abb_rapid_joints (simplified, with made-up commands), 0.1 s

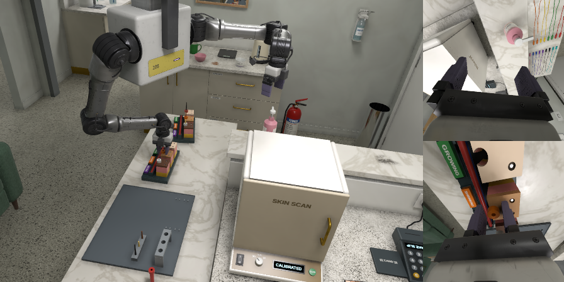R joints -26 7 -63 100 -19 -81 125, 21 36 108, 0 1 -100, 87 49 0, 32. L joints 87 47 -81 112 91 -97 65, 485 209 560, 0 0 -100, 0 100 0, 94. Torso joints 663. Base. Camera 1034 -961 1134, -48 68 -56, 78 62 7
T_ROB_R: MoveAbsJ [-25.6,7.4,-62.6,99.9,-19.2,-81.5,124.8], v10, fine, tool0;
T_ROB_R: g_MoveTo 31.8;
T_ROB_L: MoveAbsJ [87.2,47.1,-81.1,111.7,90.8,-97.1,64.6], v10, fine, tool0;
T_ROB_L: g_MoveTo 94.0;
Set_torso [663.0];
Set_base [0.0,0.0,0.0];

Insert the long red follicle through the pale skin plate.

T_ROB_R: MoveAbsJ [-26.0,7.6,-62.6,101.6,-19.4,-82.7,124.3], v80, fine, tool0;
Set_base [0.0,0.1,0.0];
